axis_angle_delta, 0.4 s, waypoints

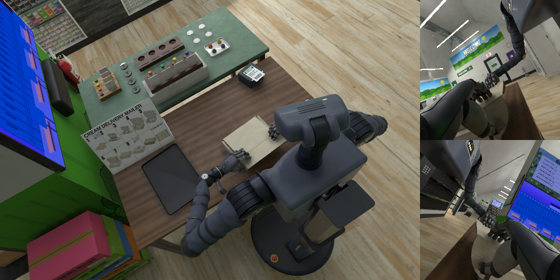R 338 -126 903, -17 71 -68, 7 70 71, 59, tips 15 10 124, 21 83 126, 4 84 125, -12 84 122, -28 86 109. L 320 91 903, -6 -72 -69, -18 69 -70, 58, tips 15 -10 124, 21 -83 126, 4 -83 125, -12 -84 122, -27 -86 109. Base. Camera -156 301 2111, 50 -9 -86, -49 -85 -19

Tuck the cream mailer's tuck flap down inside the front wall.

right position: -0.1 0.1 -1.1; rotation: -0.07 -1.00 -0.01 2.8; gripper: 5.5; thumb: 0.1 0.2 -0.1; index: 0.0 -0.1 0.0; middle: 0.1 -0.1 0.0; ring: 0.0 0.0 0.0; little: 0.0 0.1 0.0
left position: -0.1 -0.1 -1.1; rotation: 0.13 -0.99 0.01 3.0; gripper: 5.5; thumb: 0.0 -0.3 0.0; index: 0.1 0.1 -0.1; middle: 0.0 0.1 0.0; ring: 0.0 0.0 0.0; little: 0.0 0.0 0.0
base: 0.0 0.0 0.0
